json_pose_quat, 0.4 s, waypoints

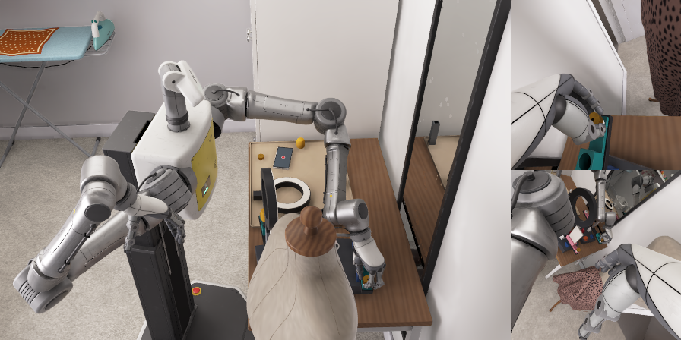R 130 -427 571, -3 -23 -97, 76 63 -17, 104, tips 9 -10 133, 25 112 135, 7 113 135, -11 113 131. L 650 -120 153, -2 1 -100, -71 70 2, 19, tips 16 -35 134, 25 -66 135, 7 -75 135, -11 -44 68. Base. Camera 588 -1190 1515, -19 73 -65, 98 22 -4
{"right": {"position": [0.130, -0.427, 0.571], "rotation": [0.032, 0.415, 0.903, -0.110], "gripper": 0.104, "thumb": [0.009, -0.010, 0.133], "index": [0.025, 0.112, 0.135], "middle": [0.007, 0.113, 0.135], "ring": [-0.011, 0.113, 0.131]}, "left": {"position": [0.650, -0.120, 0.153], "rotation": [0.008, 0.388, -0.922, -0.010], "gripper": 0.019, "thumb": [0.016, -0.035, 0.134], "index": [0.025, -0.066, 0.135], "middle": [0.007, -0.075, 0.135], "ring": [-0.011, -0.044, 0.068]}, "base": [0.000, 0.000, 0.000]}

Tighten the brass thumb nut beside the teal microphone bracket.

{"right": {"position": [0.129, -0.428, 0.570]}, "left": {"position": [0.652, -0.120, 0.156], "rotation": [0.012, 0.212, -0.977, -0.004], "gripper": 0.004, "thumb": [0.016, -0.045, 0.132], "index": [0.024, -0.062, 0.134], "middle": [0.007, -0.070, 0.134], "ring": [-0.011, -0.044, 0.063]}}
